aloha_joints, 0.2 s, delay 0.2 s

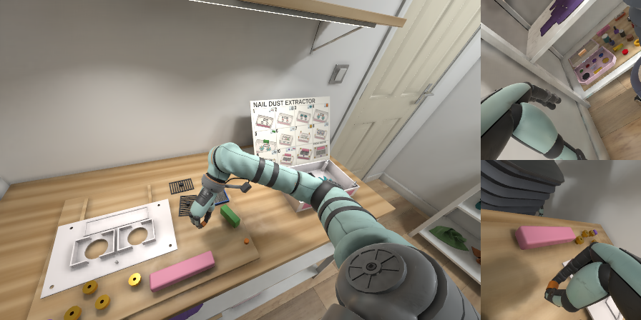R joints 43 55 -29 110 128 -100 -26, 418 -176 851, 0 1 -100, -26 96 1, 2, tips 13 28 104, 13 47 106, 6 38 53. L joints -37 25 -17 81 39 9 -22, 70 331 469, 0 0 -100, -100 0 0, 81, tips 13 10 103, 18 -89 104, 3 -89 105. Torso joints 195. Base. Head -37 31. Camera 161 -54 1325, 58 -52 -63, -59 -80 11
[-0.643, 0.435, -0.300, 1.420, 0.683, 0.160, -0.384, 1.00, 0.013, 0.010, 0.103, 0.018, -0.089, 0.104, 0.003, -0.089, 0.105, 0.755, 0.966, -0.514, 1.917, 2.227, -1.742, -0.450, 0.02, 0.013, 0.028, 0.104, 0.013, 0.047, 0.106, 0.006, 0.038, 0.053, 0.195, 0.000, 0.000, 0.000, -0.645, 0.542]

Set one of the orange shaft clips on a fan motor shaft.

[-0.643, 0.435, -0.300, 1.420, 0.683, 0.160, -0.384, 1.00, 0.013, 0.010, 0.103, 0.018, -0.089, 0.104, 0.003, -0.089, 0.105, 0.729, 0.943, -0.521, 1.897, 2.189, -1.730, -0.482, 0.00, 0.015, 0.038, 0.101, 0.015, 0.037, 0.102, 0.006, 0.038, 0.053, 0.195, 0.000, 0.000, 0.000, -0.644, 0.542]
